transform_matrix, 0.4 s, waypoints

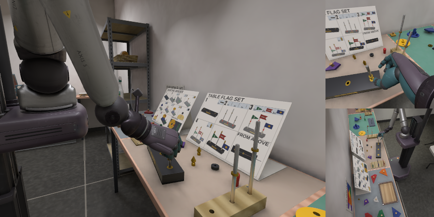R 359 -201 124, 45 43 -78, 70 -72 1, 22, tips 15 21 124, 15 72 125, 6 43 74, -10 40 66, -21 39 59. Base. Camera 63 -586 353, 57 80 -19, 82 -58 0
matrix: 0.560 0.696 0.449 0.359 0.550 -0.718 0.428 -0.201 0.620 0.008 -0.784 0.124; gripper: 0.022; thumb: 0.015 0.021 0.124; index: 0.015 0.072 0.125; middle: 0.006 0.043 0.074; ring: -0.010 0.040 0.066; little: -0.021 0.039 0.059
base: 0.000 0.000 0.000

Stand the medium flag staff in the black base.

matrix: 0.732 0.336 0.592 0.364 0.267 -0.942 0.204 -0.316 0.627 0.009 -0.779 0.148; middle: 0.006 0.044 0.074; ring: -0.010 0.041 0.066; little: -0.021 0.039 0.060
